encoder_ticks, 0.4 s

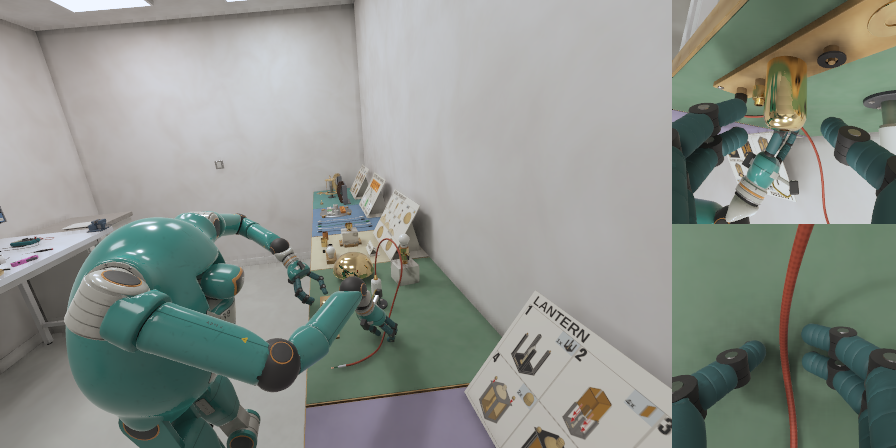R joints 69 21 -56 75 -133 67 -83, 579 49 20, 37 30 -88, 79 -60 13, 26, tips 0 -22 145, 12 21 147, -12 21 147. L joints 4 77 -19 136 -127 33 101, 374 216 82, 55 -54 -64, 70 71 0, 53, tips 0 36 146, 12 -35 146, -12 -35 146. Torso joints 474. Base. Camera 453 -738 643, 1 95 -30, 99 -5 -10
2831,2283,1414,2897,540,2807,1105,26,0,-22,145,12,21,147,-12,21,147,2097,2920,1833,3598,608,2425,3200,53,0,36,146,12,-35,146,-12,-35,146,474,0,0,2048

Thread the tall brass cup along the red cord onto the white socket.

2841,2275,1410,2880,545,2816,1099,18,0,-19,146,12,16,147,-12,16,147,2099,2921,1832,3596,611,2424,3199,53,0,35,145,12,-35,146,-12,-35,146,473,0,0,2048
